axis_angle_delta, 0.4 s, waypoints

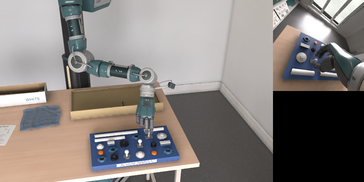R 545 -273 809, 0 0 -100, 43 -90 0, 24, tips 15 27 125, 24 66 125, 7 67 125, -10 41 65, -22 40 59. Base. Camera 1059 -1209 1600, -46 74 -49, 85 52 0

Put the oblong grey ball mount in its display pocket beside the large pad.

position: -2.9 2.9 7.0; rotation: 0.02 0.00 1.00 8.8; gripper: 7.4; thumb: 0.0 -2.8 0.0; index: 0.0 2.7 0.0; middle: 0.0 2.7 0.0; ring: 0.0 -0.1 0.0; little: 0.1 -0.1 0.1
base: 0.0 0.0 0.0
